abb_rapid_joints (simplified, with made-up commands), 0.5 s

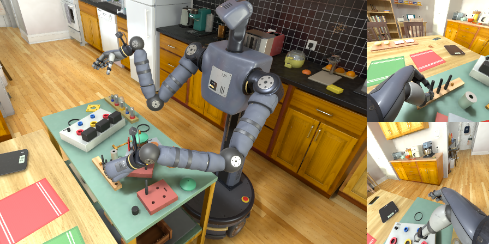R joints 42 5 34 130 -14 -108 43, 498 -460 1040, 72 15 -68, 21 -98 0, 96, tips 15 -12 123, 21 106 124, 4 106 125, -13 107 122, -28 104 102. L joints 48 14 -40 72 51 -54 37, 680 4 822, -5 -62 -79, -100 9 -1, 1, tips 15 -33 124, 16 -54 126, 7 -45 64, -10 -41 57, -22 -41 52. Torso joints 611. Base. Camera 912 701 1547, -53 -63 -57, -79 61 6
T_ROB_R: MoveAbsJ [41.8,5.4,33.9,129.6,-13.9,-108.2,42.9], v10, fine, tool0;
T_ROB_R: g_MoveTo 96.0;
T_ROB_R: Set_thumb [14.9,-12.0,123.1];
T_ROB_R: Set_index [21.1,105.7,124.2];
T_ROB_R: Set_middle [3.9,106.3,125.3];
T_ROB_R: Set_ring [-12.5,106.7,121.6];
T_ROB_R: Set_little [-28.1,104.4,102.2];
T_ROB_L: MoveAbsJ [48.0,14.3,-39.6,71.5,50.5,-53.6,37.0], v10, fine, tool0;
T_ROB_L: g_MoveTo 1.0;
T_ROB_L: Set_thumb [14.7,-33.4,124.2];
T_ROB_L: Set_index [16.2,-54.3,125.8];
T_ROB_L: Set_middle [6.5,-44.5,64.1];
T_ROB_L: Set_ring [-9.8,-41.3,57.1];
T_ROB_L: Set_little [-21.6,-40.6,51.8];
Set_torso [611.0];
Set_base [0.0,0.0,0.0];

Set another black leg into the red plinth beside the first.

T_ROB_R: MoveAbsJ [41.8,5.4,34.0,129.6,-13.9,-108.3,42.8], v10, fine, tool0;
T_ROB_L: MoveAbsJ [43.2,26.3,-35.7,86.9,53.1,-57.0,40.8], v200, fine, tool0;
T_ROB_L: g_MoveTo 0.0;
T_ROB_L: Set_thumb [15.8,-46.3,120.2];
T_ROB_L: Set_index [18.3,-40.8,120.7];
T_ROB_L: Set_middle [6.5,-45.4,62.2];
T_ROB_L: Set_ring [-9.8,-42.3,56.2];
T_ROB_L: Set_little [-21.6,-41.5,50.9];
